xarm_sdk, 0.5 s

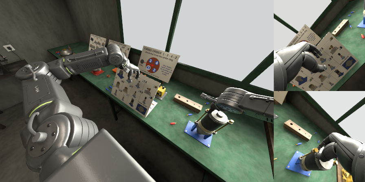R 578 -75 244, 0 0 -100, 99 -13 0, 4, tips 12 28 104, 13 52 105, 6 37 57, -8 34 51, -18 34 46. L 454 357 317, 0 0 -100, -98 17 0, 33, tips 12 -16 105, 20 -62 105, 5 -63 106, -8 -34 55, -18 -33 50. Base. Camera 116 53 664, 55 45 -70, 64 -77 0
right.set_servo_cartesian([578.0, -75.0, 244.4, -180.0, 0.0, 82.3])
right.set_gripper_position(42)
right.move_thumb(12.1, 27.8, 103.7)
right.move_index(13.2, 52.3, 104.7)
right.move_middle(5.7, 36.5, 57.0)
right.move_ring(-8.5, 34.1, 51.1)
right.move_little(-18.2, 33.5, 45.7)
left.set_servo_cartesian([453.8, 357.0, 317.4, 179.9, -0.2, -100.1])
left.set_gripper_position(352)
left.move_thumb(12.4, -16.3, 104.7)
left.move_index(19.7, -61.9, 105.2)
left.move_middle(4.9, -62.7, 105.6)
left.move_ring(-8.1, -33.8, 55.1)
left.move_little(-18.2, -33.0, 50.3)
base.move(0.0, 0.0, 0.0)

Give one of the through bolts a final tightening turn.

right.set_servo_cartesian([578.7, -68.7, 244.7, -179.9, 0.1, 94.1])
right.set_gripper_position(107)
right.move_thumb(13.2, 23.5, 104.5)
right.move_index(12.7, 55.0, 105.5)
right.move_middle(5.0, 36.6, 61.6)
right.move_ring(-8.4, 33.8, 55.6)
right.move_little(-17.8, 32.8, 49.4)
left.set_servo_cartesian([453.9, 357.3, 317.3, 179.9, -0.1, -100.1])
left.set_gripper_position(358)
left.move_thumb(12.3, -16.3, 104.7)
left.move_index(19.6, -61.8, 105.2)
left.move_ring(-8.1, -33.5, 54.6)
left.move_little(-18.0, -33.0, 50.4)
base.move(0.0, 0.1, 0.0)
